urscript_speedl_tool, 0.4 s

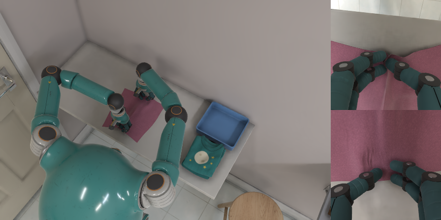R -98 1464 949, -3 100 2, -87 -3 50, 11, tips 0 -14 145, 12 14 147, -12 14 147. L -200 1464 772, 3 100 -2, -87 3 49, 0, tips 0 8 144, 12 -8 145, -12 -5 146. Base. Camera 2280, 0 86 51, 100 -1 0

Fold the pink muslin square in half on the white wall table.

speedl(in_tool([0.000, 0.000, -0.027, 0.00, 0.00, 0.00]), a=5) # right
rq_move(166) # right
set_thumb([0.000, -0.044, -0.001]) # right
set_index([0.000, 0.026, 0.001]) # right
set_middle([0.000, 0.028, 0.000]) # right
speedl(in_tool([0.000, 0.000, 0.000, 0.00, 0.00, 0.00]), a=5) # left
rq_move(255) # left
set_thumb([0.000, -0.071, -0.046]) # left
set_index([0.000, 0.055, -0.028]) # left
set_middle([0.000, 0.057, -0.033]) # left
set_base([0.000, 0.000, 0.000])
